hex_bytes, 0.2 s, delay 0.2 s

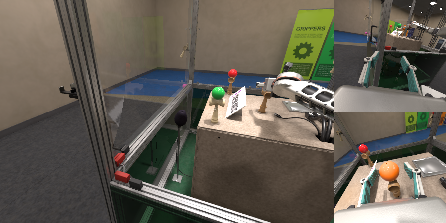R 541 238 823, 33 28 90, 94 0 -34, 90. L -392 410 176, 68 0 73, 73 0 -68, 75. Camera 1314, 0 43 90, 100 0 0

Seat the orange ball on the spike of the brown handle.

8057FB5F48008008005F48008008008008008007B6
